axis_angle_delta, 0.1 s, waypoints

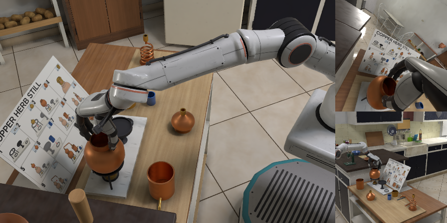R 624 579 977, -1 0 -100, 100 -1 -1, 61, tips 21 24 176, 34 106 178, 9 107 178, -15 61 79, -31 60 72. Camera 59 1012 1788, 41 -56 -72, -82 -56 -3

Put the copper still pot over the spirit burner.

position: 0.1 0.0 -1.0; rotation: -0.64 -0.70 0.32 0.4; gripper: 4.6; thumb: 0.1 2.2 -0.4; index: -0.1 -1.2 -0.2; middle: 0.0 -1.1 -0.3; ring: 0.0 0.0 0.0; little: 0.1 0.0 0.0
